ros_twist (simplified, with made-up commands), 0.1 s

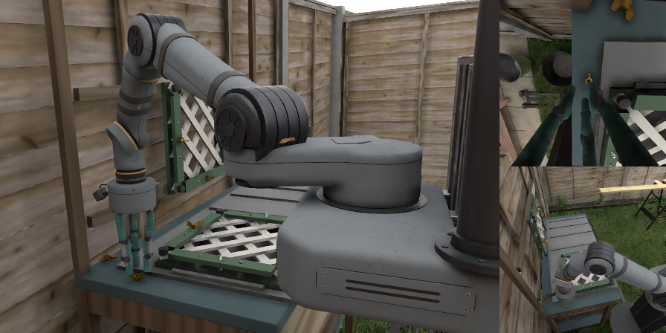R 568 -142 47, 0 0 -100, 64 -76 0, 30. Base. Camera 27 612 476, 32 -92 -22, -94 -33 -1

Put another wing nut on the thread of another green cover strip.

twist: {linear: {x: 0.022, y: -0.027, z: 0.001}, angular: {x: -0.08, y: 0.03, z: 0.26}}
gripper: {position: 0.030}
cmd_vel: {linear: {x: 0.000, y: 0.000}, angular: {z: 0.00}}
